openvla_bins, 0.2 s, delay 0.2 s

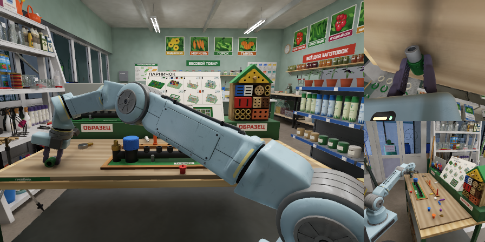R -436 137 668, -28 95 15, 94 23 26, 26. Base. Camera 288, 0 -98 -18

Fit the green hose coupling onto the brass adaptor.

135 118 126 133 136 121 58 128 128 128
